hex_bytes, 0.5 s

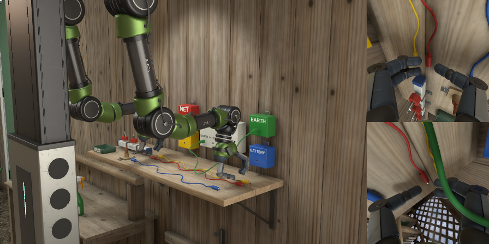R 203 462 1499, 45 89 3, 84 -44 32, 22, tips 0 -20 129, 12 19 130, -12 20 130. L -141 464 1893, 24 91 33, -73 39 -55, 22, tips 0 20 129, 12 -19 131, -12 -19 131. Base. Camera 499, 0 17 99, 100 1 0

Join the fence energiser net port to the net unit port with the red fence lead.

8147EA8638777AF897D308008008008008008008008008007F280D8677AD7CA78DD2F800800800800800800800800800800800800
